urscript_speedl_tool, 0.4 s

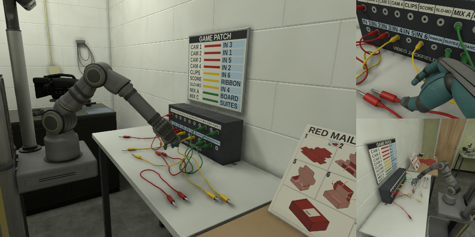R -36 398 1065, -33 79 51, 84 0 54, 16, tips 13 19 105, 13 59 105, 6 37 62. Base. Camera 459, 0 24 97, 100 -1 0

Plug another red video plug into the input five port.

speedl(in_tool([0.027, 0.007, 0.073, 0.00, 0.00, 0.00]), a=5)
rq_move(218)
set_thumb([0.000, 0.009, -0.001])
set_index([0.000, -0.007, -0.001])
set_middle([-0.002, 0.000, 0.002])
set_base([0.000, 0.000, 0.000])
